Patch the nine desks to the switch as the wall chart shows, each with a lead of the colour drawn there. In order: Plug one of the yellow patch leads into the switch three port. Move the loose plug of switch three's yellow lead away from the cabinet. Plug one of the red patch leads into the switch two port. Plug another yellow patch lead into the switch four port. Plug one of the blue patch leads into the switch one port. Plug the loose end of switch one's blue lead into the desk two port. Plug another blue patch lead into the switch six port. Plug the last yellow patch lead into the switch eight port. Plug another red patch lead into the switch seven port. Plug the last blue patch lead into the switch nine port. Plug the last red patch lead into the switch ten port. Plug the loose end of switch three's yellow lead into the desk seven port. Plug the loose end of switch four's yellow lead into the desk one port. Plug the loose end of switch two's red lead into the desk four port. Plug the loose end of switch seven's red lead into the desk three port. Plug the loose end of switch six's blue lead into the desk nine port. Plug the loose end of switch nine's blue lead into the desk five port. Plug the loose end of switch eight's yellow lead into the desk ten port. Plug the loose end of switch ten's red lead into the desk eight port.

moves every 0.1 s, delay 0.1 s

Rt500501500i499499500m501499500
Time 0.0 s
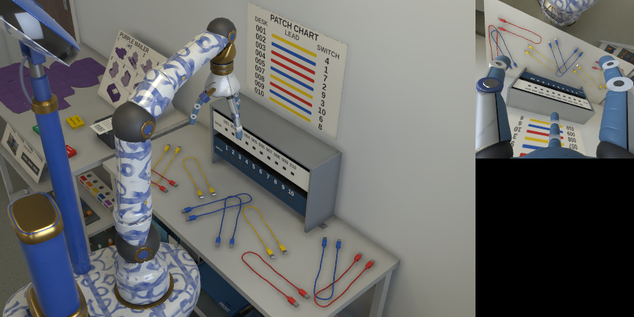C537 R494711580500600501447499585142t500418647i571541647m429541647e446674519

Rt500502500i495497501m505497501
Rt500521506i480489506m520489506
Rt500529507i480489505m520489505
Rt500529506i480489504m520489504
Rt500533500i480488501m520488501
Rt500536495i480488500m520488500
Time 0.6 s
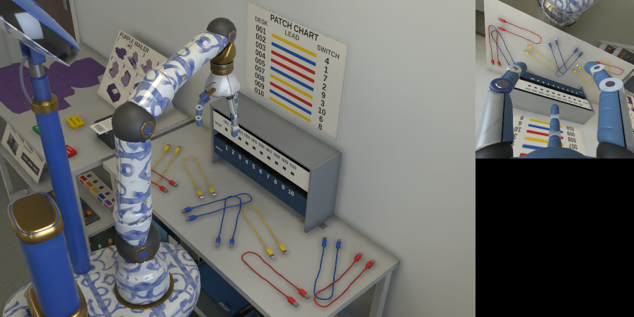C537 R494711580500600501447499585099t500445653i551530652m449530652e446674519

Rt500536490i480489498m520489498
Rt500534485i485491497m515491497
Rt500531481i489494497m511494497
Rt500527477i492495496m508495496
Rt500522478
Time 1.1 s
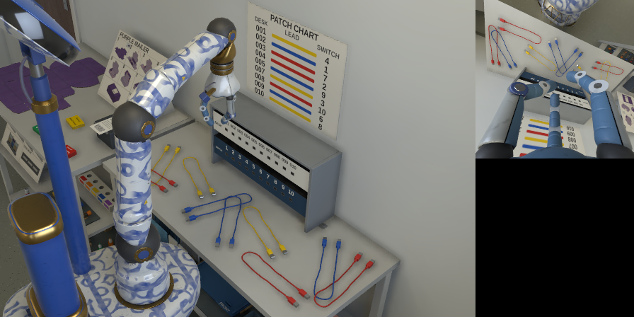C537 R494711580500600501447499585023t500499638i525515650m475515650e446674519

Rt500518480
Rt500513480
hold
R501501501500502500500t500503492
R502502503500506500500t500500495
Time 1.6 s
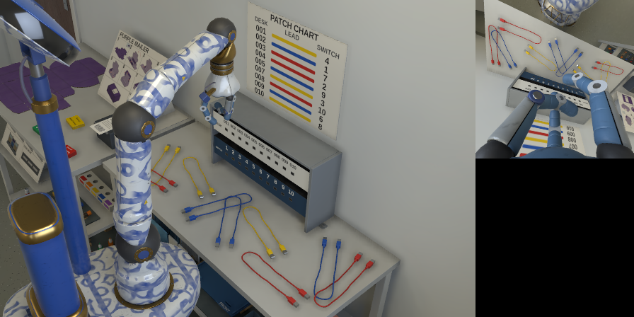C537 R494711580500600501447499585034t500528606i520512647m480512647e446674519

R502503505499509501500t500500497
R503505507498513501500
R504507509498516501500
R505508511498519501500t500500501
R505510514497523501500
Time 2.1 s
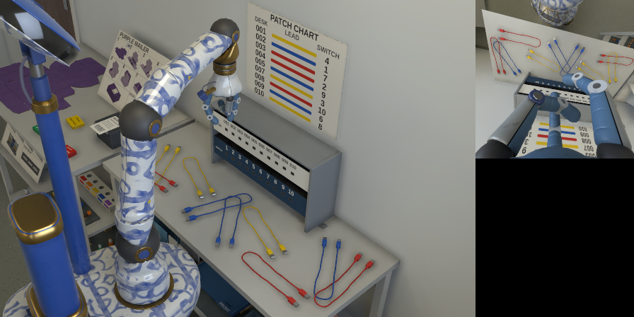C537 R495713583499600498465501594034t500528601i520512647m480512647e450674521

R504513516496526500500e513504515
R504516519496529499500
R502517521495531498500
R502520522494533497500
R500522525493535496500
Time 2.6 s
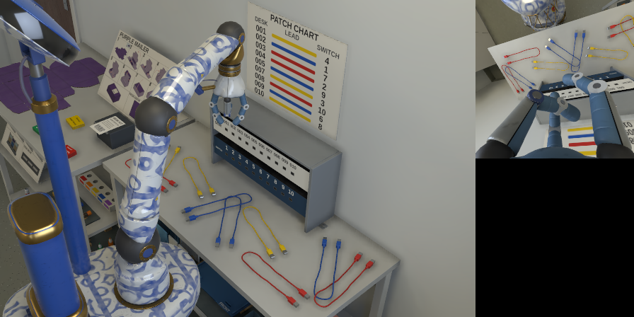C537 R497720592496600492514509599034t500528602i520512647m480512647e458677529

R498524527493537494500e509511529
R496526528492537492500
R493527528492537490500
R490529528493538487500
R488530527494537485500
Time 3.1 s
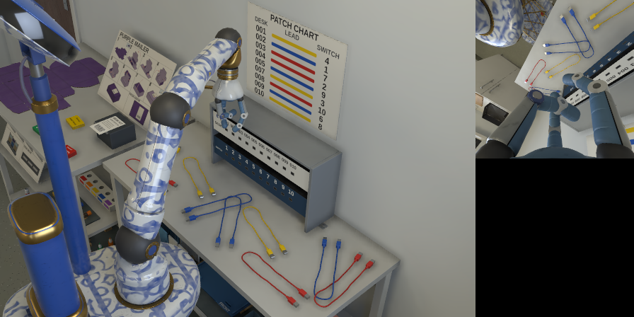C537 R495734606499598479574515566034t500528602i520512647m480512647e464684545

R485530527494536484500
R484530527495536482500
R482529525497534481500
R480528523498531480500
R480527521499529479500
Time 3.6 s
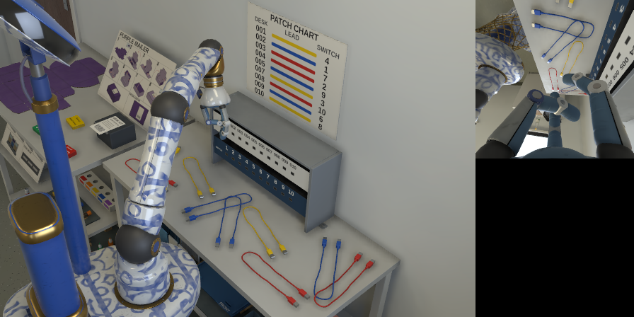C537 R487750620510593466599491505034t500528602i520512647m480512647e460693563

R480526520500527479500
R480523517502524480500
R481521514503522480500e484515517
R482519512504519482500e486514514
R484517511504516484500e485513512
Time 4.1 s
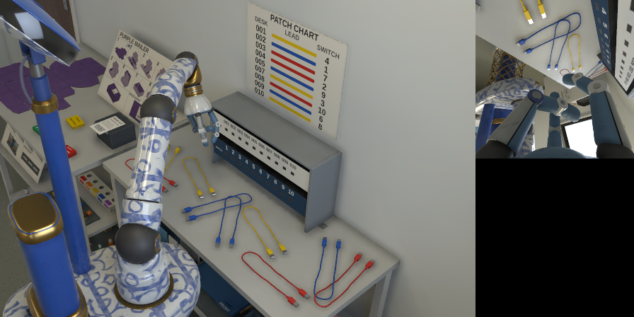C537 R477764630526587458580457459034t500528602i520512647m480512647e451703575

R485514509504514486500e486511510
R488511507504511488500
R491508504503508491500
R494505503502505495500
R497502502501502497500
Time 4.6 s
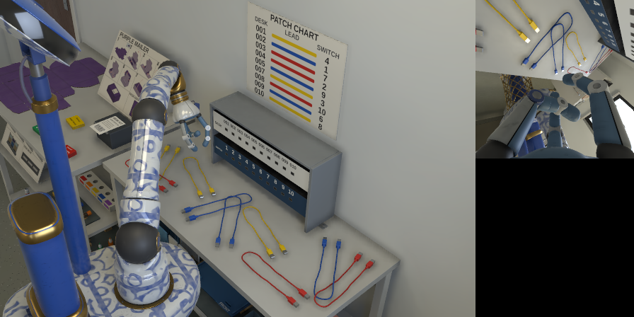C537 R470771634536582456556443439034t500528602i520512647m480512647e444709581

R499501500
R500500499500500500500
hold
hold
R503510503
